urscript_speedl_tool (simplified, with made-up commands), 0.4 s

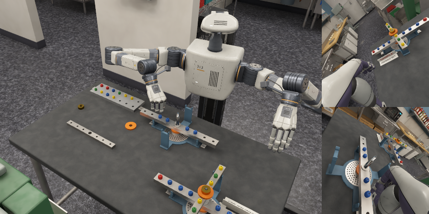R 11 870 1093, 2 100 -4, 45 -5 -89, 0, tips 21 44 81, 17 48 125, 6 44 74, -10 40 66, -22 38 60. L 441 758 797, 0 100 0, 41 0 91, 96, tips 15 12 123, 21 -106 124, 4 -106 125, -13 -107 122, -28 -104 102. Base. Camera 971, 1 61 79, 100 -2 0

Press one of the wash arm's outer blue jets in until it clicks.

right: speedl(in_tool([-0.002, -0.008, 0.012, -0.24, 0.01, 0.00]), a=5)
right: rq_move(255)
right: set_thumb([0.000, 0.000, 0.000])
right: set_index([0.000, 0.000, 0.000])
right: set_middle([0.000, 0.000, 0.000])
right: set_ring([0.000, 0.000, 0.000])
right: set_little([0.000, 0.000, 0.000])
left: speedl(in_tool([0.000, 0.000, 0.000, 0.00, 0.00, 0.00]), a=5)
left: rq_move(0)
left: set_thumb([0.000, 0.000, 0.000])
left: set_index([0.000, 0.000, 0.000])
left: set_middle([0.000, 0.000, 0.000])
left: set_ring([0.000, 0.000, 0.000])
left: set_little([0.000, 0.000, 0.000])
set_base([0.000, 0.000, 0.000])
